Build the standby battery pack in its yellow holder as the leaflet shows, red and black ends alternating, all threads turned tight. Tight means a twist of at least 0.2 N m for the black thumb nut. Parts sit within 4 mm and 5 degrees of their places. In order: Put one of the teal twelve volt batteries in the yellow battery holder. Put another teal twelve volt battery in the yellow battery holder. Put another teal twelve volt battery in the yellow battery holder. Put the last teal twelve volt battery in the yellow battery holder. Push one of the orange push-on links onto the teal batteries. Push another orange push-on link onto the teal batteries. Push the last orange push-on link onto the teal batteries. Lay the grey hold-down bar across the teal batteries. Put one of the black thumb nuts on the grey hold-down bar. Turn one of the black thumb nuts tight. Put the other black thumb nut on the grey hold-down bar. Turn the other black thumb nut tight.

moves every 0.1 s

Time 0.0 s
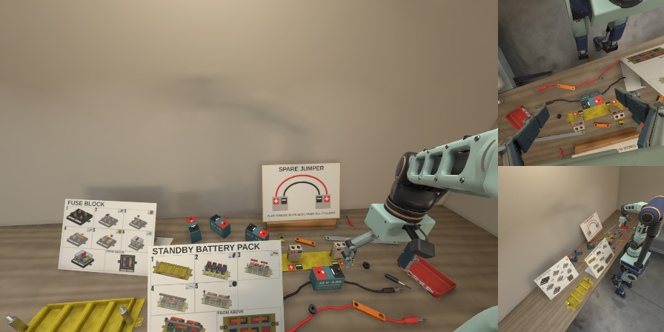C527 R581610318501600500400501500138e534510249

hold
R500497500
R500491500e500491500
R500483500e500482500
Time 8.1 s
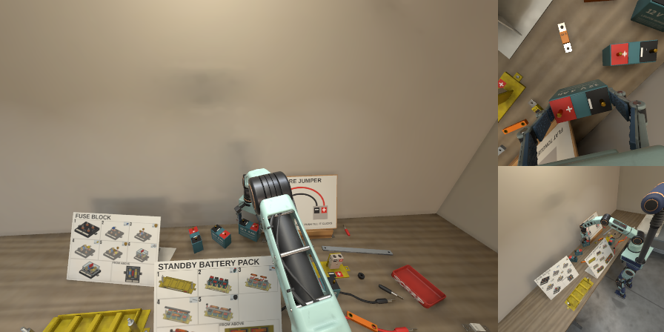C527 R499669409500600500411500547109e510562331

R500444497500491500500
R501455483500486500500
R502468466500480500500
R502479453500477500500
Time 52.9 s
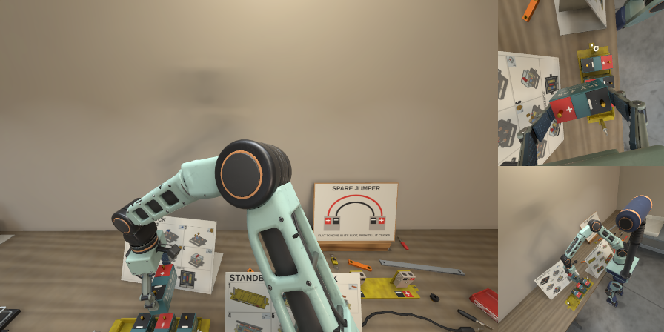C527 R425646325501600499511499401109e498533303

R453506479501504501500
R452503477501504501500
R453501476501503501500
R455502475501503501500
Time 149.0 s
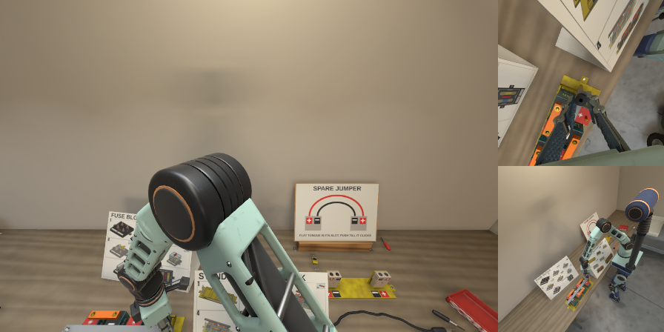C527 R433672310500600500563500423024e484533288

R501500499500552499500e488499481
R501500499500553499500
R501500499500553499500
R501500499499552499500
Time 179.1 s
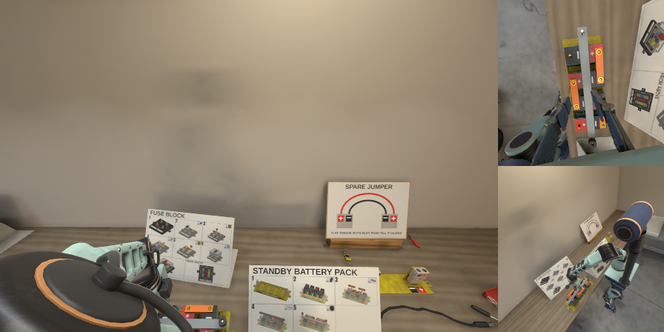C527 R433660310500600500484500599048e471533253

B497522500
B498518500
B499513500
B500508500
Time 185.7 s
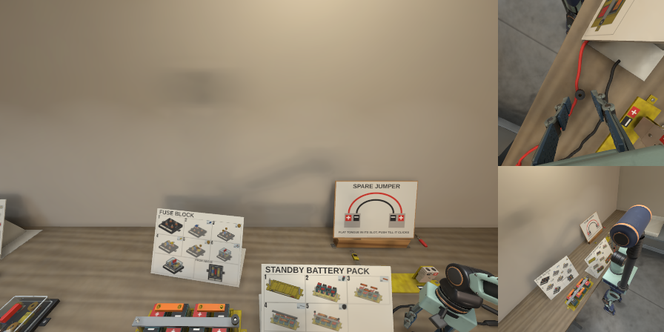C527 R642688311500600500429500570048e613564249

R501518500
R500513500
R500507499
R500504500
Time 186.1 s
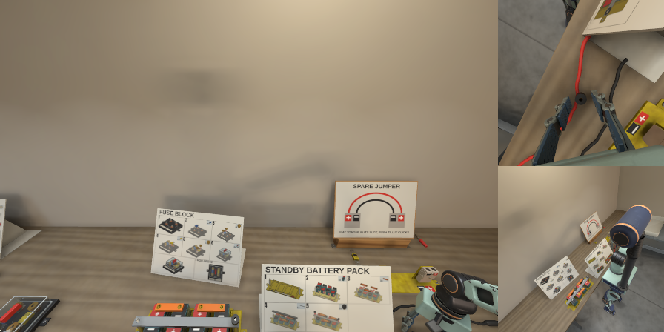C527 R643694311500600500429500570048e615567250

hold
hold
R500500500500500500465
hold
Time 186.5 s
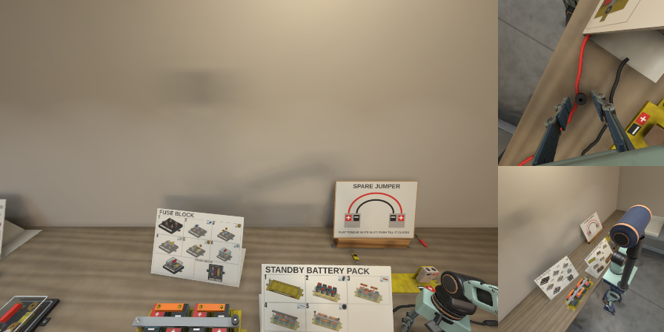C527 R643694311500600500429500570047e615568251

hold
hold
hold
hold
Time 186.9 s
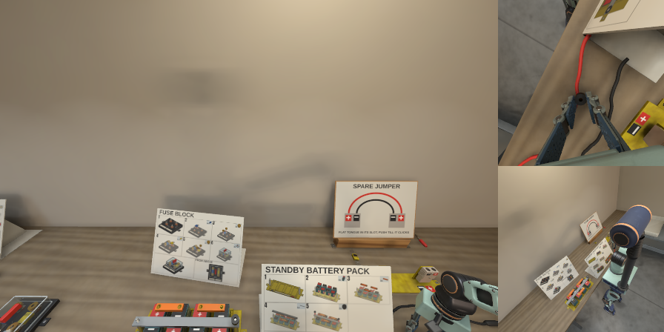C527 R643694311500600500429500570024e615568251

hold
hold
R499488500
R500475500
R500462500
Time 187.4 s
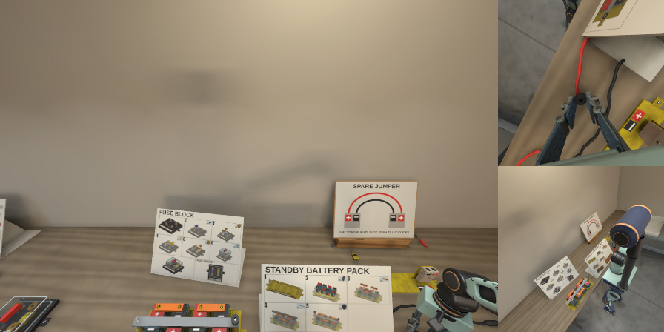C527 R643689312500600500429500570024e614564249

R500455499
R499451500500499501500
R498450500500497501500
R498450500500496500500
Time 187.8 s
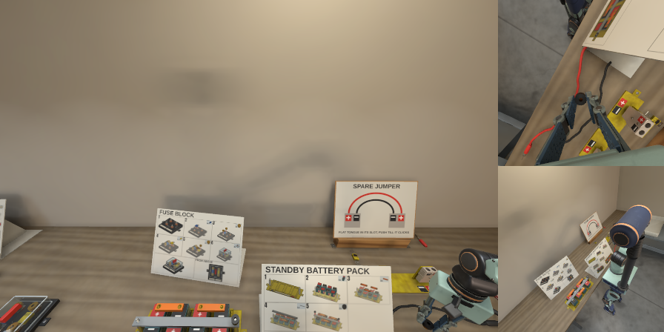C527 R642671311500600500428500569024e608553244

R497451500500495500500
R495451500500493501500
R494450500499491501500
R492451500499489501500
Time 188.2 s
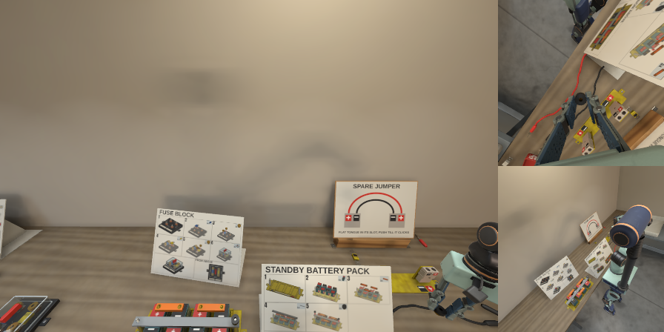C527 R640646311501600500421500561024e600543241

R492452501500488501500
R491452500500487501500
R491452500500487500500
R492458500500488500500
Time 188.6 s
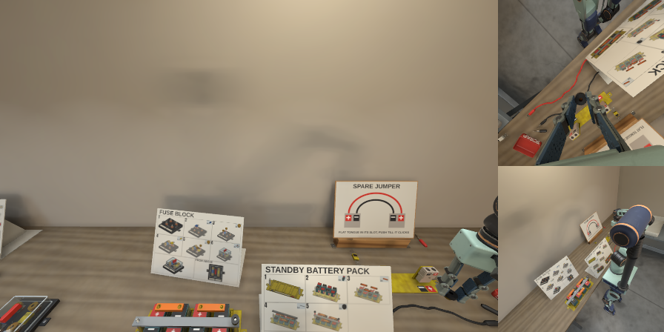C527 R636625311501600500411500545024e592536237

R493466500500490501500
R496478500500493501500
R498486500500496501500
R499493501500498500500
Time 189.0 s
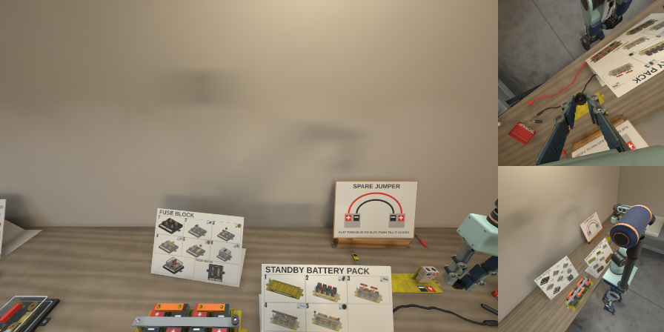C527 R634614311500600500406500535024e589533236

R499496500
hold
hold
hold
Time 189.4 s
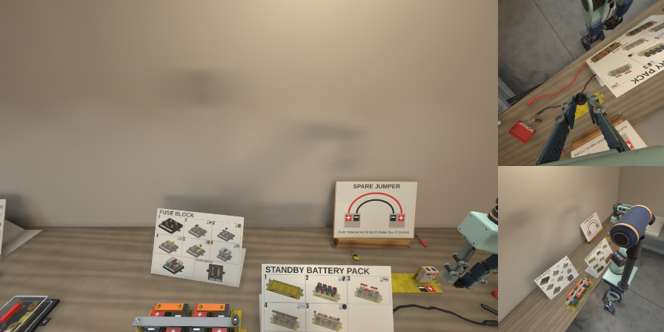C527 R633612311500600500406500534024e589533236

Re498498504
Re492491508
Re486486514
R500500501e484485515
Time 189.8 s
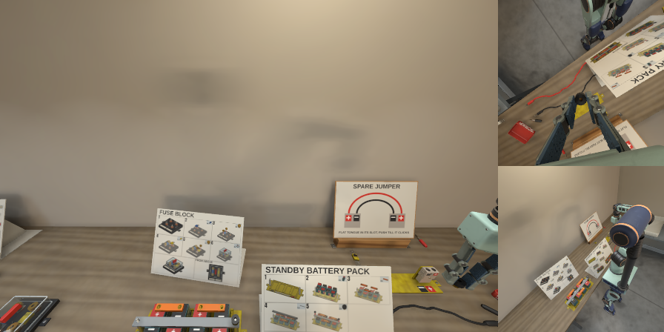C527 R633613311500600500406500534024e586531238

Re480482520
R493498502500498500500e482486513
R481498503500494500500e478485509
R466497506500491499500e476485502
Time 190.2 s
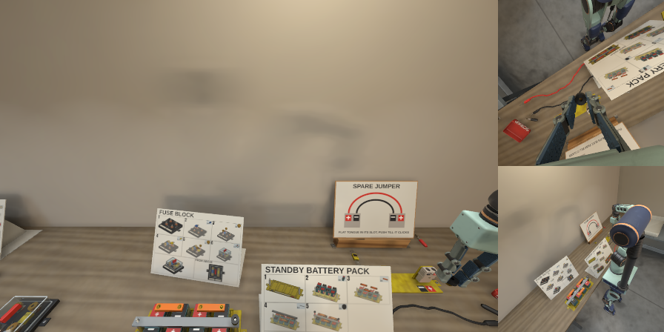C527 R629612312500600500404500530024e578524243

R454497507500488500500e473485499
R448496508500486501500
R447496509500485501500
R447496509499485501500
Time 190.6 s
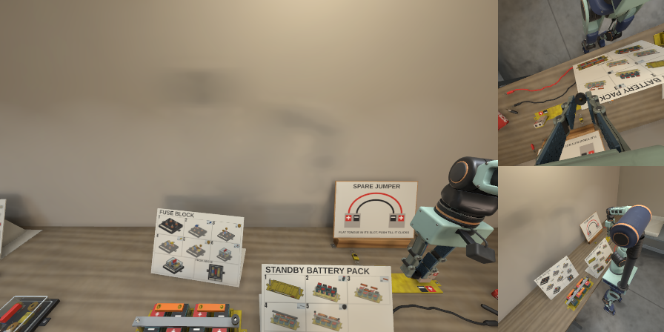C527 R605611317501600500400501507024e564517243

R446496510500485501500
R445496510500485501500
R446495509500484501500
R447496510500484501500e502502490
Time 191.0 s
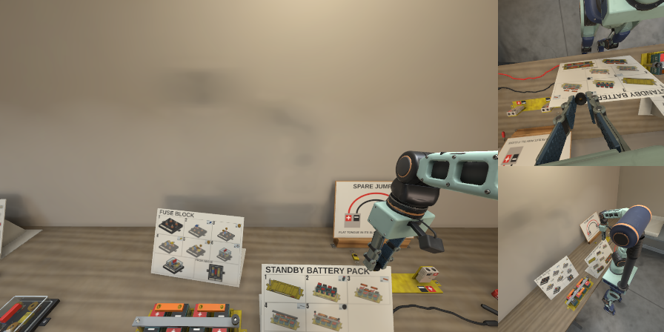C527 R581609321501600500401501483024e555514241

R446497511500483501500e507503494
R446497512500482501500
R447497512500482502500
R447498513500481502500
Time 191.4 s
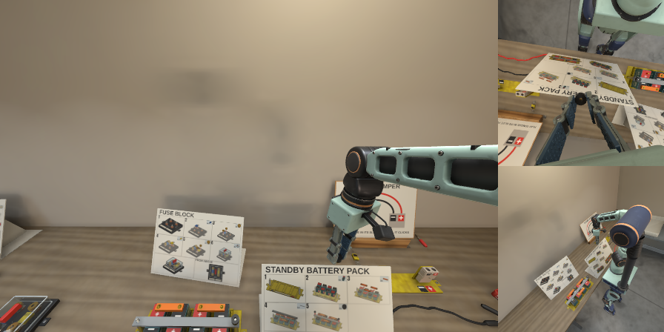C527 R558608326501600499410500457024e556514241

R448499513500481501500
R447499514501480501500e494497517
R448499514501480501500e490496519
R448500515500478501500e481495522
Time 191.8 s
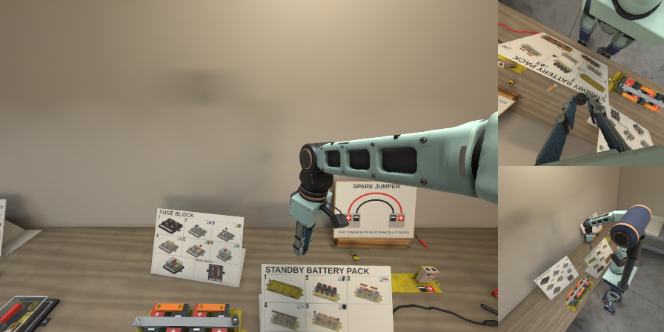C527 R534608333501600500427500431024e551513249

R448501516500478501500
R448501516501478501500
R448502514501477501500
R447504511500476501500
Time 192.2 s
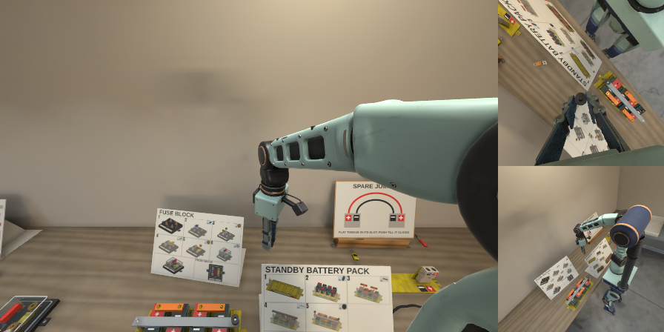C527 R511609339501600499455500411024e536511259

R447505509500475502500
R446506506501474502500
R446507502501474501500
R447509497501474501500
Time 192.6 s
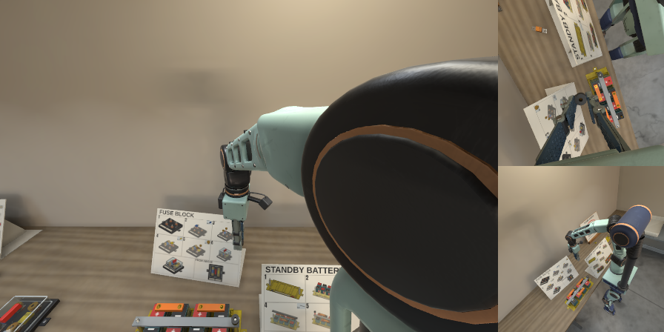C527 R487613341501600499493499400024e519512264

R448511494501473501500
R448512491500473501500e472506502
R449514487500473501500e472507501
R451515484501474501500
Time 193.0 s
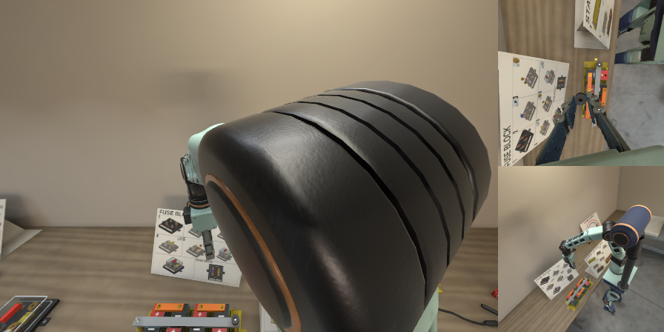C527 R464619336501600500535499406024e506515265

R453516481501474501500
R455516480500474501500
R454517478500474501500
R454516478500475501500
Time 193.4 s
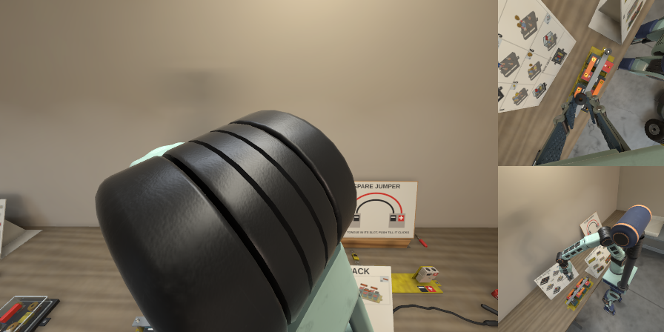C527 R443626326501600500569499427024e496518265

R454517477500474501500e475512498
R455517478500474501500e475513498
R454517478500474501500e475514500
R456519479500475501500e475515501
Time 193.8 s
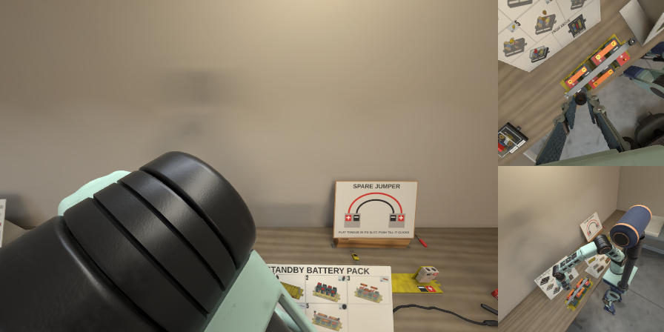C527 R423634316501600500592499460024e484525265

R458523480500474501500e475517502
R464531483500474501500e476519504
R473540487500476502500e477520507
R483545493500479502500e480520509
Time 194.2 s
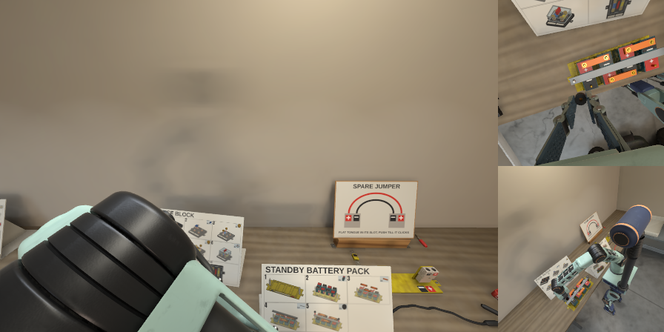C527 R408650309501600500600499498024e472534267

R493544498500484501500e484518509
R499536500500488501500
R501524500500493501500
R501513500500496501500
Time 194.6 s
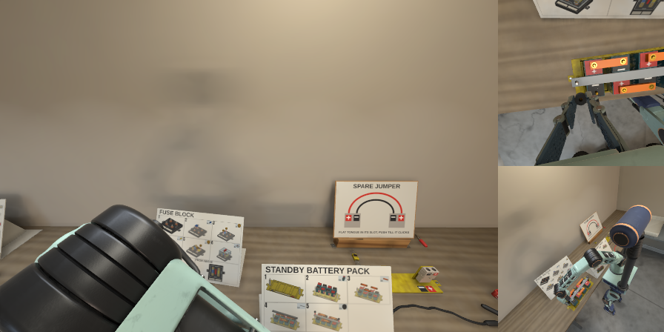C527 R407663309500600500599500513024e467540270

R501507500500498500500
R500503501
R500501501
hold
hold
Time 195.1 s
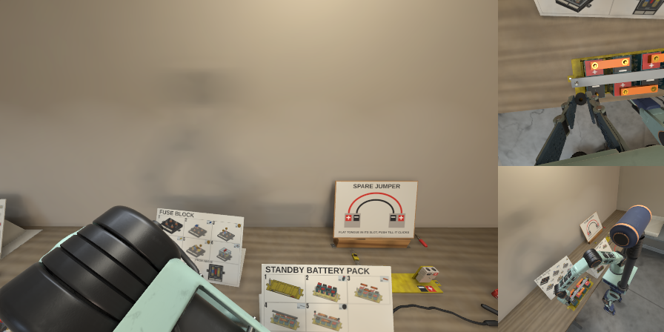C527 R407665309500600500599500515024e466541271

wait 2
R499500501
R499501503
R499503505
R499503505
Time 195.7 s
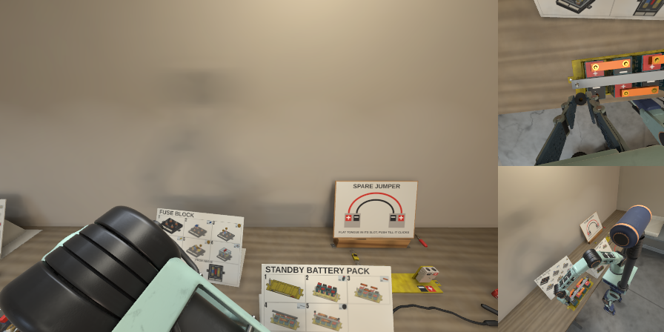C527 R407665310500600500599500515024e466542272

R499502504
R499502504
R499502504
R498502504
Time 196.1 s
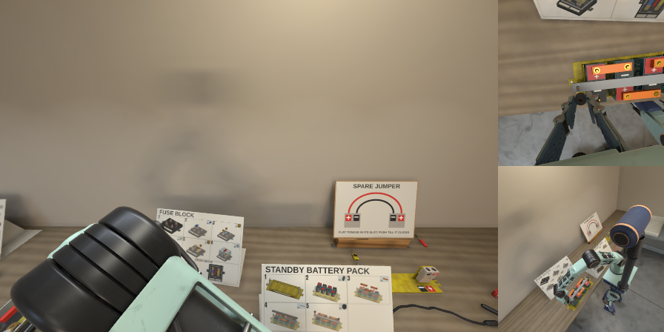C527 R406666312500600499599500515024e465543273

R498502505
R499502505
R499503504
R499503504
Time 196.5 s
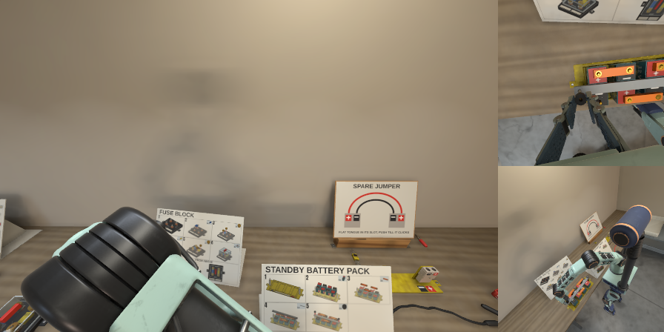C527 R406667314500600499599500515024e464544275

R499503503
R499503502
R499504501501500501500
R500505501
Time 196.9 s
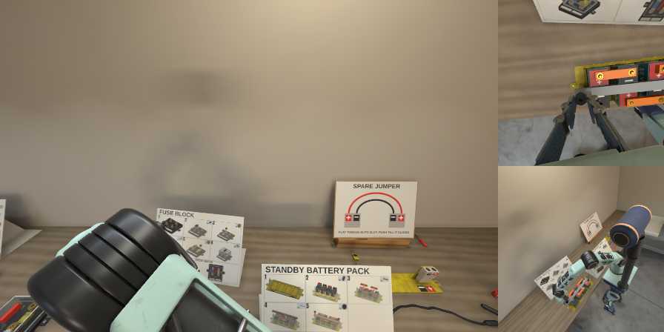C527 R405669315500600500599500515024e463545275

R500505500
R500505500
R500505500
R500505500
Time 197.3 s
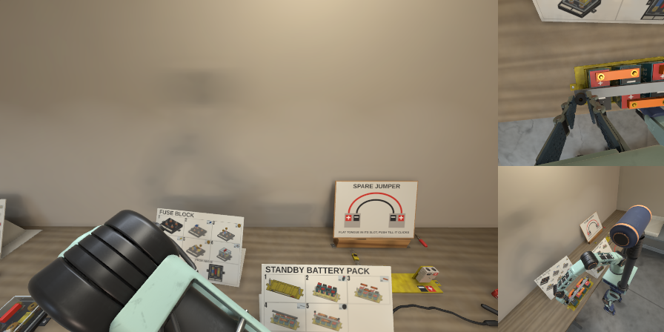C527 R405671315499600500599500515024e463546276

R500505500
R500500500
hold
hold
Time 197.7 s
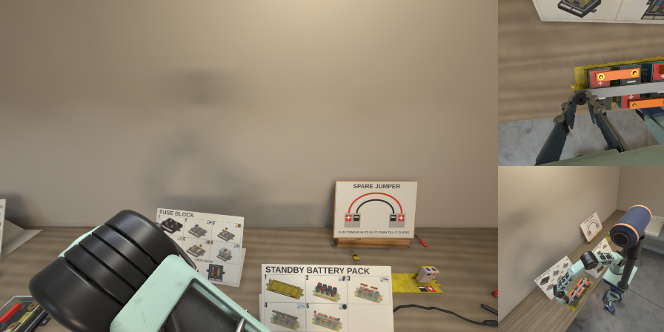C527 R406671315499600500599500515024e463546276

hold
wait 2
R499500500500502500500
R499500500500512500500
R499501500500524500500
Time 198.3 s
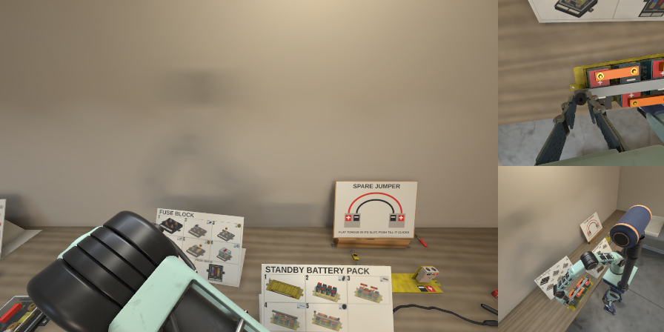C527 R405671315499600500600501507024e462546275

R499501500499537500500
R499501500499547500500e491506486
R498501500499551499500
R499501500500552499500
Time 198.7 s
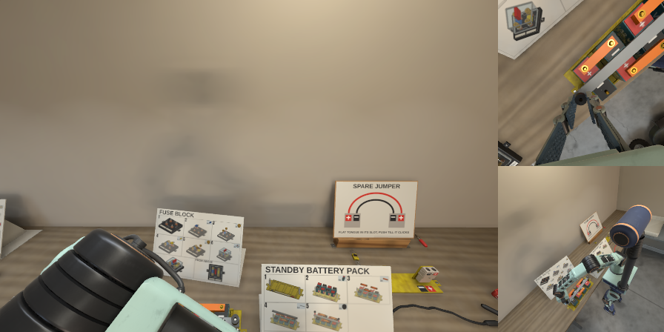C527 R405671315499600500588501452024e459548270

R499501500500551499500
R499501500500552499500e491509484
R499501500499551499500
R499501500499553499500e491510485
